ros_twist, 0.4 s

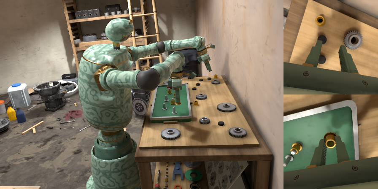R 449 -172 110, -1 0 -100, 1 -100 0, 20. L 672 366 102, 32 5 -94, 15 -99 -1, 38. Base. Camera 471 -1356 617, -16 92 -36, 99 13 -11

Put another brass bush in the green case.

right_twist: {linear: {x: 0.000, y: 0.000, z: 0.000}, angular: {x: 0.00, y: 0.00, z: 0.00}}
right_gripper: {position: 0.000}
left_twist: {linear: {x: 0.111, y: 0.106, z: -0.048}, angular: {x: 0.02, y: -0.12, z: 0.09}}
left_gripper: {position: 0.038}
cmd_vel: {linear: {x: 0.000, y: 0.000}, angular: {z: 0.000}}
